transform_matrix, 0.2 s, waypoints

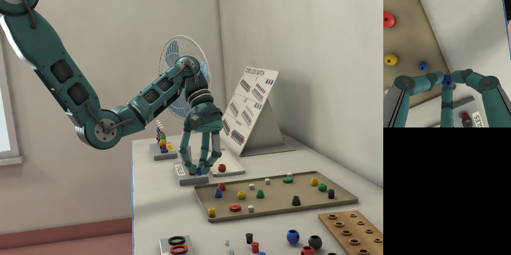R 455 38 858, -18 -4 -98, -53 85 6, 16, tips 0 -15 152, 14 8 152, -15 9 152. Base. Camera 182 -1030 1163, 23 96 -18, 96 -25 -9
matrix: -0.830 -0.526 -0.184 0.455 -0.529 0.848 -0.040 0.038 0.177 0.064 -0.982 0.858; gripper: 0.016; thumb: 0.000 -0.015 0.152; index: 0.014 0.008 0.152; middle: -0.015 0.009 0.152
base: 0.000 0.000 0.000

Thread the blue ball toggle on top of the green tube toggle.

matrix: -0.736 -0.656 -0.169 0.457 -0.656 0.752 -0.063 0.065 0.168 0.065 -0.984 0.879; gripper: 0.001; thumb: 0.000 -0.009 0.150; index: 0.006 0.004 0.148; middle: -0.008 0.004 0.149
